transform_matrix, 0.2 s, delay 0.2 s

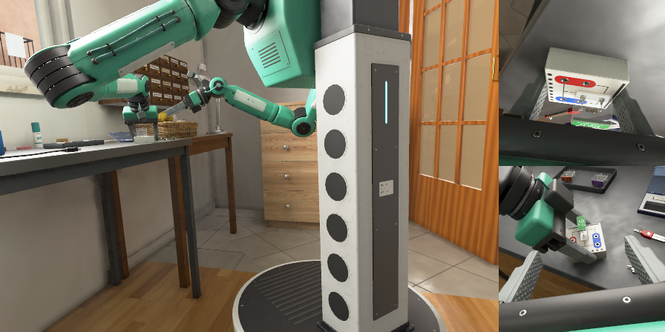R 528 298 867, 23 88 -42, 97 -25 0, 92. L 553 390 780, 52 -14 -84, 26 96 1, 70. Camera -562 540 806, 88 -46 -15, -47 -88 -5
right matrix: 0.109 0.967 0.229 0.528 0.409 -0.254 0.876 0.298 0.906 -0.002 -0.423 0.867; gripper: 0.092
left matrix: -0.809 0.265 0.524 0.553 0.225 0.964 -0.139 0.390 -0.542 0.005 -0.840 0.780; gripper: 0.070

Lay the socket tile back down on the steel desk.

right matrix: 0.109 0.967 0.229 0.528 0.411 -0.253 0.876 0.298 0.905 -0.001 -0.425 0.867
left matrix: -0.811 0.261 0.524 0.554 0.224 0.965 -0.135 0.392 -0.541 0.008 -0.841 0.781; gripper: 0.060
